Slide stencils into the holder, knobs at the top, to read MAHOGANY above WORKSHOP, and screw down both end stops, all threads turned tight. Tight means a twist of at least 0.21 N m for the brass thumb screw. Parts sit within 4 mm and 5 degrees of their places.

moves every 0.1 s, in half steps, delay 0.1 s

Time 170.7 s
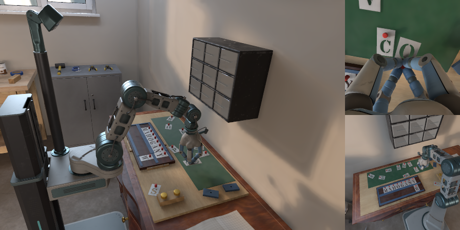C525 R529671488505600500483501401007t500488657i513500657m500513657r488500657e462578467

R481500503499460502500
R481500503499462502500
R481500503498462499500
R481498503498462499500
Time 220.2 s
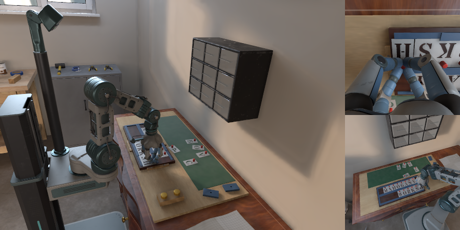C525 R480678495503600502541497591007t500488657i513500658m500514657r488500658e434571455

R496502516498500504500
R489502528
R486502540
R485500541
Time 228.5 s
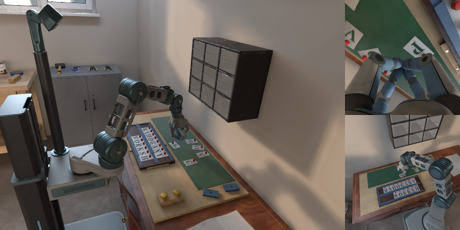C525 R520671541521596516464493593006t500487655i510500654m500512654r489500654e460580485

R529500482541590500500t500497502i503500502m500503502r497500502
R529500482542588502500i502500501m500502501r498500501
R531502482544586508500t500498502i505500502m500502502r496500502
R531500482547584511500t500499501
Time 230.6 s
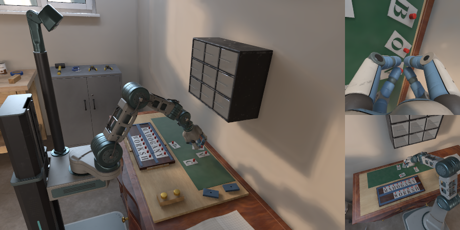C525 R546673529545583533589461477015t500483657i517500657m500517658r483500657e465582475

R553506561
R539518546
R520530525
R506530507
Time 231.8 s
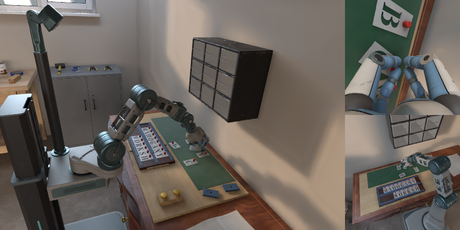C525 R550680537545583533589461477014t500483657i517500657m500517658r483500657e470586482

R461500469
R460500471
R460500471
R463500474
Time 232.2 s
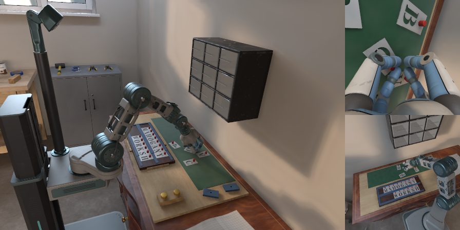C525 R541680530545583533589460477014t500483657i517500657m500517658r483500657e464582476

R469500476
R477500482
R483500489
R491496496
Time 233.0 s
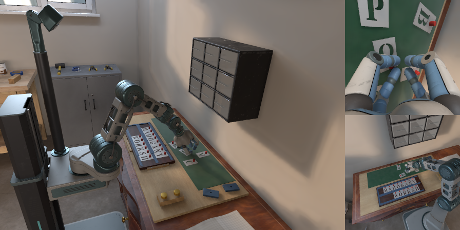C525 R533678524545583533589461478022t500479657i520500657m500521658r479500658e458578471

R494484498469496539500i501500500
R495492496462496545500e549524548
R493498495463498543500
R492500494473498534500
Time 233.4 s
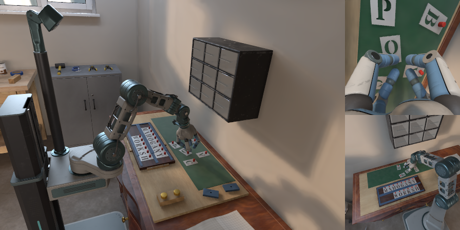C525 R532675523523596516597480485026t500477657i522500657m500523658r477500658e463580477

R493504497482500523500
R495504496
R498502499497500503500
hold
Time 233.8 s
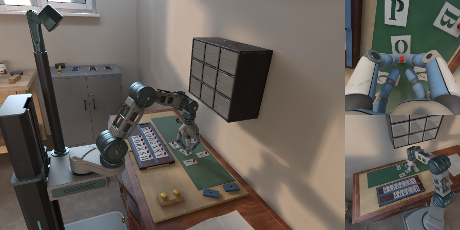C525 R530675522505600502599495488026t500477657i522500657m500523658r477500658e470584484

R500500500
R500502500
R500516500500496500500
R501532503500492500500
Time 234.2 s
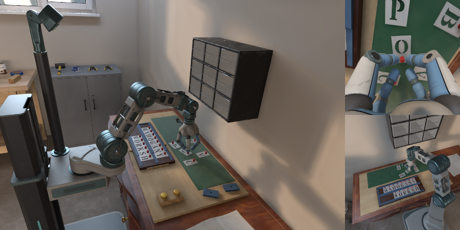C525 R530675522505600502599495488026t500477657i522500657m500523658r477500658e470584484

R501530503
R499520502
hold
hold
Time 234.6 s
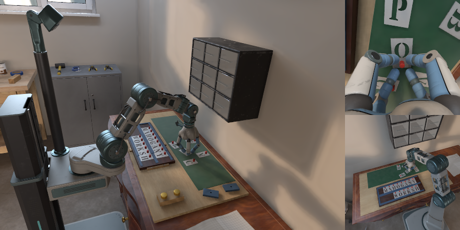C525 R530681522505600502600495492026t500477657i522500657m500523658r477500658e472586485

hold
Rt500505500i495500500m500495500r505500500
hold
Rt500505500i495500500m500494500r505500500
Rt500505500i495500500m500494500r505500500
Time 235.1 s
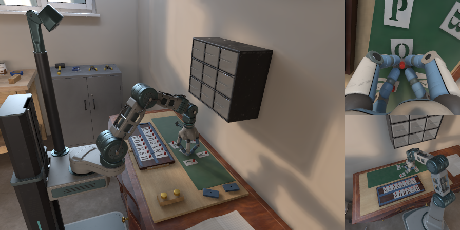C525 R530681522505600502600495491020t500481657i519500657m500520658r480500658e472586485

Rt500505500i495500500m500494500r505500500
Rt500505500i495500500m500494500r505500500
Rt500505500i495500500m500494500r505500500
Rt500502499i498500499m500497499r502500499
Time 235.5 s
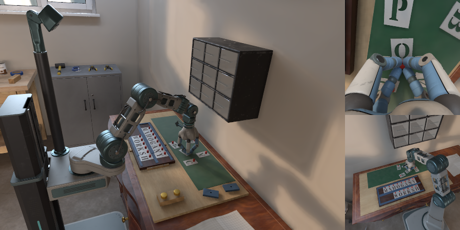C525 R530681522505600502600495491009t500486658i514500658m500514658r485500658e472586485

Rt500504497i494500496m500492495r507500496
Rt500507495i490500493m500488492r511500493
Rt500509495i488500493m500486492r513500493
Rt500508496m500487493
hold
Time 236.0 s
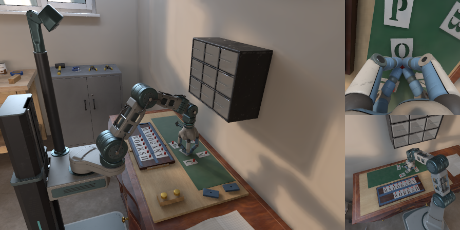C525 R530681522505600502600495491007t500487657i513500657m500513658r487500657e472586485

hold
R500482500
R497464497500498500500
R481454488498494499500
R465454479498486499500
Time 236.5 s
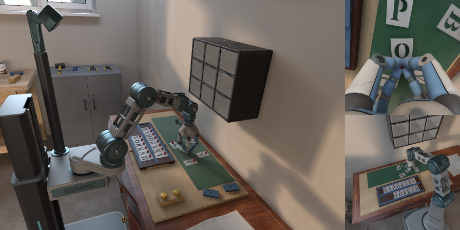C525 R529676522505600502600495493007t500487657i513500657m500513658r487500657e471584485

R452468474498476499500
R448486470498468499500
R449498472497464501500
R452498474497464503500
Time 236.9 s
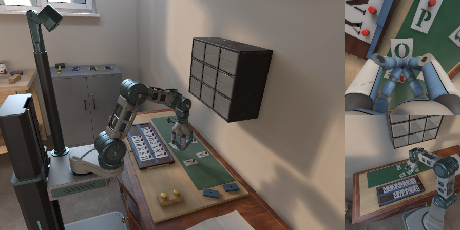C525 R519671516506600502599494511007t500487657i513500657m500513658r487500657e462579478

R456500475497464503500
R460500477499464502500
R462500478499464502500
R461500480497464501500
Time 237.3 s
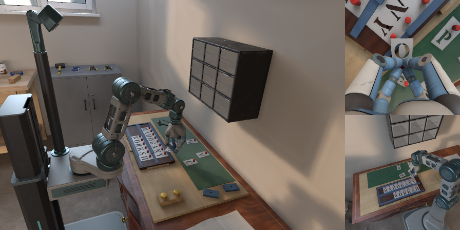C525 R510671511505600502593495537007t500487657i513500657m500513658r487500657e455576472

R461500480497464503500
R462500478497464503500
R462500478498464504500
R460500477499464502500
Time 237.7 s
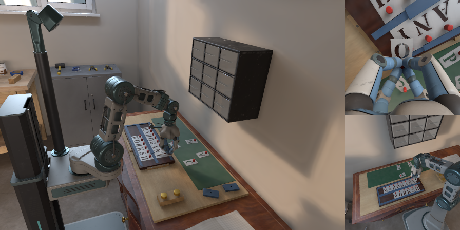C525 R502671507503600501580497561007t500487657i513500657m500513658r487500657e449574468

R458500476499464502500
R456500475499464502500
R454500475498464504500
R452500474497464503500
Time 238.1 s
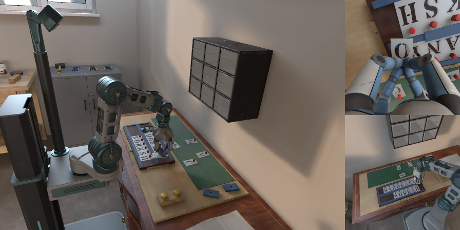C525 R493671502502600501561498579007t500487657i513500657m500513658r487500657e442573462

R451504473497468503500
R452510474499474502500i490500495
R466518482499484502500
R481522488
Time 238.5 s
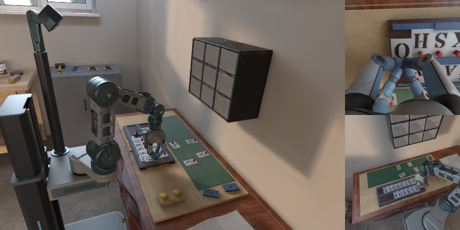C525 R483672496501600500542499591007t500487657i513500657m500513658r487500657e435572456

R493514495500498500500
hold
hold
R501500503
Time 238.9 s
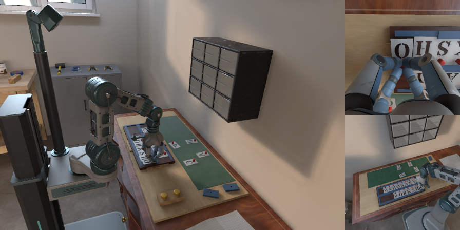C525 R481675495501600500540500591007t500487657i513500657m500513658r487500657e434572455

hold
hold
R500506500509500499500
R498512499514500497500
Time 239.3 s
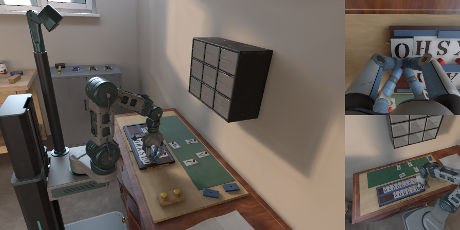C525 R481675496501600501540499591007t500487657i513500657m500513658r487500657e435572455

R497512497512500496500
R499508497
R496504498
R494502498
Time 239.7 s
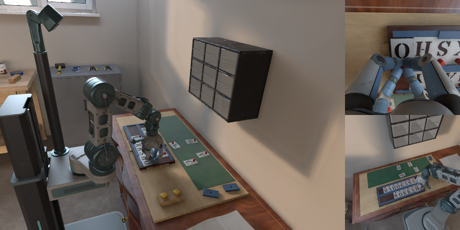C525 R481677496502600508540492591007t500487657i513500657m500513658r487500657e433572453

R496504498498500506500
R502506501496500509500
R501506507497500507500
R496502516
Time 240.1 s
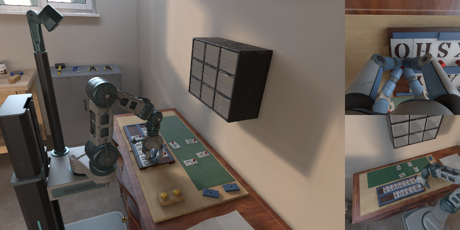C525 R481678495498600506541495591007t500487657i513500657m500513658r487500657e435572454

R490502528
R486502540
R484502543
R485502537
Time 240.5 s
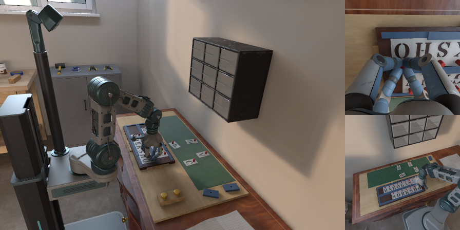C525 R479678501498600506541495591007t500487657i513500657m500513657r487500657e436572457

R489502526
R494502515t500506497i492500496m500490494r509500495
Rt500502499i497500499m500497498r503500498
R498500504t500499500i501500500m500501500r499500500
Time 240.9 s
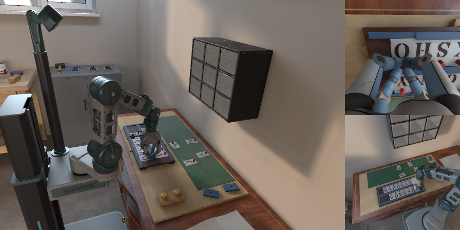C525 R477678506498600506541495591007t500487657i513500657m500513657r487500657e437572459

Rt500497500i503500500m500503500r497500500
Rt500495500i505500500m500505500r495500500
Rt500491500i509500500m500510500r491500500
Rt500493500i507500500m500507500r493500500
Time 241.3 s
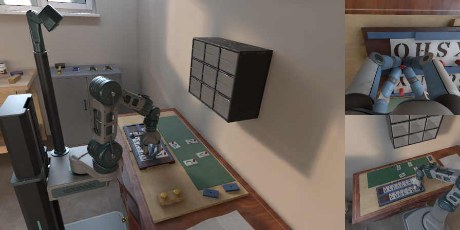C525 R477678506498600506541495591015t500483657i516500657m500517657r483500657e437572459

Rt500496500
R502496501r497500500
R503482503
R507468509500498500500
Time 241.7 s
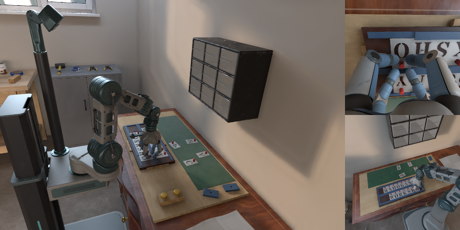C525 R477677506498600506541495591026t500477657i522500657m500523658r477500657e437572459

R522466531500480500500r501500500
R540474551501458498500
R549488564500436496500
R551496566500420494500
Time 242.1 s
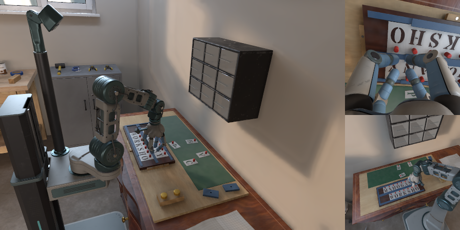C525 R483671514498600506521495598026t500477657i522500657m500523658r477500657e440572462

R549500565500412494500e549518555
R548500563500408494500
R545500560499408493500
R545500564498408495500
